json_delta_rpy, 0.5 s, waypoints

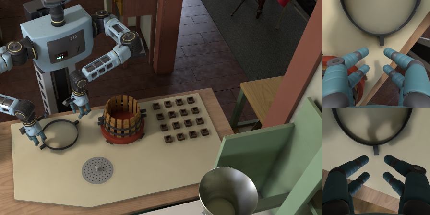R 398 -328 967, -1 7 -100, 99 14 0, 26, tips 18 -21 131, 19 22 131, -19 21 131, -19 -21 131. L 363 -83 966, 1 -7 -100, -99 -14 0, 26, tips 18 21 131, 19 -21 131, -19 -21 131, -19 21 131. Base. Camera 1526 -570 2455, -49 43 -76, 59 80 7

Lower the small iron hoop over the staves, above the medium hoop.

{"right": {"position": {"x": 1.8, "y": -3.7, "z": -48.9}, "rotation": {"roll": -4.1, "pitch": -0.8, "yaw": 3.6}, "grip": 0.23, "thumb": {"thumb_x": 0.0, "thumb_y": -0.7, "thumb_z": -0.6}, "index": {"index_x": 0.0, "index_y": 0.4, "index_z": 0.3}, "middle": {"middle_x": 0.0, "middle_y": 0.7, "middle_z": 0.3}, "ring": {"ring_x": 0.0, "ring_y": -0.4, "ring_z": 0.0}}, "left": {"position": {"x": -15.8, "y": -5.2, "z": -49.5}, "rotation": {"roll": 3.8, "pitch": 0.7, "yaw": 4.0}, "thumb": {"thumb_x": 0.0, "thumb_y": -0.2, "thumb_z": -0.4}, "index": {"index_x": 0.0, "index_y": 0.3, "index_z": 0.0}, "middle": {"middle_x": 0.0, "middle_y": 0.1, "middle_z": 0.1}, "ring": {"ring_x": 0.0, "ring_y": -0.1, "ring_z": 0.1}}, "base": {"forward": 0.0, "left": 0.1, "turn_left": 0.0}}
